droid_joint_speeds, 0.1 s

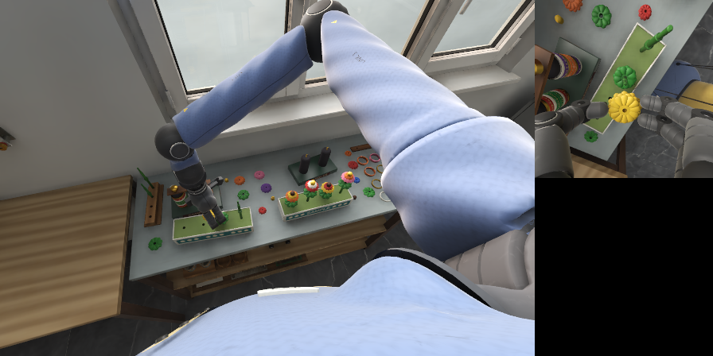R joints 89 9 -113 116 -69 -12 -10, 522 90 914, 0 1 -100, -91 -42 -1, 44, tips 0 -34 158, 15 33 160, -15 32 160. Torso joints 847. Base. Head -15 55. Camera 127 -21 1652, 55 -15 -82, -26 -97 0

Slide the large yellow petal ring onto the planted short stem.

[0.00, 0.00, 0.00, 0.00, 0.00, 0.00, 0.00, 0.81, 0.000, 0.000, 0.000, 0.000, 0.000, 0.000, 0.000, 0.000, 0.000, 0.000, 0.000, 0.000, 0.00, 0.00, 0.00]
